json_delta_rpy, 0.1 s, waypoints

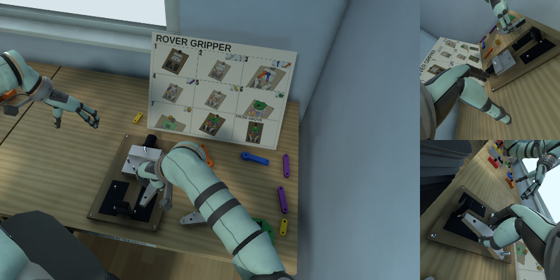R 384 -55 92, 6 2 -100, -12 99 2, 21, tips 13 22 104, 17 55 106, 3 56 105. L 380 214 139, 0 0 -100, -66 75 0, 81, tips 13 10 103, 18 -89 104, 3 -90 105. Base. Camera 132 -392 785, 52 35 -78, 60 -80 4

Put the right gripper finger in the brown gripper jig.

{"right": {"position": {"x": -20.7, "y": 17.0, "z": -17.4}, "rotation": {"roll": -0.4, "pitch": 1.3, "yaw": 1.3}, "grip": 0.08, "thumb": {"thumb_x": 0.1, "thumb_y": 16.0, "thumb_z": -5.0}, "index": {"index_x": -0.6, "index_y": -10.0, "index_z": -3.0}, "middle": {"middle_x": 0.2, "middle_y": -5.1, "middle_z": -1.9}}, "left": {"position": {"x": 0.4, "y": -0.1, "z": 0.2}, "thumb": {"thumb_x": -0.1, "thumb_y": -0.2, "thumb_z": 0.0}, "index": {"index_x": 0.0, "index_y": 0.2, "index_z": 0.1}, "middle": {"middle_x": 0.0, "middle_y": 0.2, "middle_z": 0.0}}, "base": {"forward": 1.0, "left": 0.5, "turn_left": 0.0}}
